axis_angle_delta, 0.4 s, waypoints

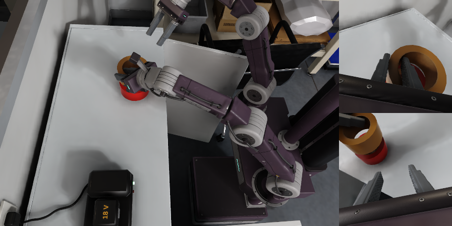R 495 -324 454, 52 38 -76, 59 -81 0, 56. L 609 -148 445, 54 -58 -60, -73 -68 0, 26. Camera 529 431 1147, -9 -51 -85, -100 4 8

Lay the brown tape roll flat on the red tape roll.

right position: 0.0 0.0 0.0
left position: 0.0 0.0 -1.5; rotation: -0.77 0.63 -0.01 0.1; gripper: 0.0
